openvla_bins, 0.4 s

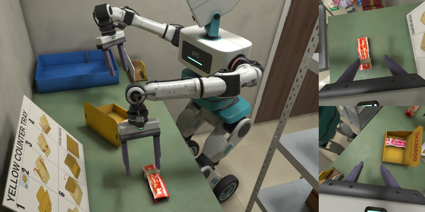R -183 -159 1207, 20 90 39, -66 42 -63, 66. L -55 209 896, 8 96 28, -95 15 -27, 92. Base. Camera 748, 3 -81 -58

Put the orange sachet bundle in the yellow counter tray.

128 128 128 128 128 128 131 129 148 141 128 128 128 130 128 128 128
